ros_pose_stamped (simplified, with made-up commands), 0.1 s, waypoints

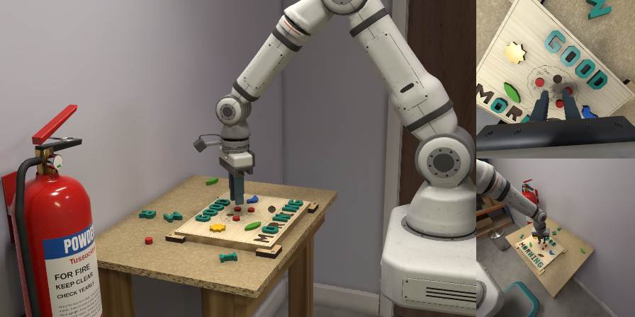R 536 -31 65, 0 0 -100, 63 -78 0, 23. Base. Camera 92 1282 579, 30 -91 -29, -95 -31 -3
pose: {position: {x: 0.5359, y: -0.0308, z: 0.0650}, orientation: {x: -0.943, y: -0.332, z: 0.001, w: 0.000}}
gripper: {position: 0.0235}
base: {forward: 0.0000, left: 0.0000, turn_left: 0.000}

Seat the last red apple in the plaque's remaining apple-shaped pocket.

pose: {position: {x: 0.5760, y: 0.0144, z: 0.0697}, orientation: {x: -0.943, y: -0.332, z: -0.002, w: 0.000}}
base: {forward: -0.0003, left: 0.0000, turn_left: 0.000}
